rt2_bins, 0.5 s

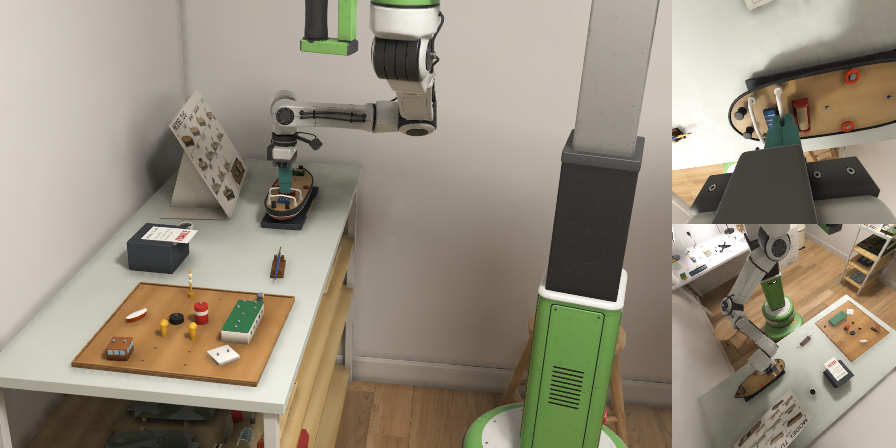R 714 -249 938, 0 0 -100, 23 -97 0, 4. Base. Camera -148 1606 1692, 33 -86 -39, -93 -37 2

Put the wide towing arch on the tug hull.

0 128 128 125 127 128 128 214 128 128 128
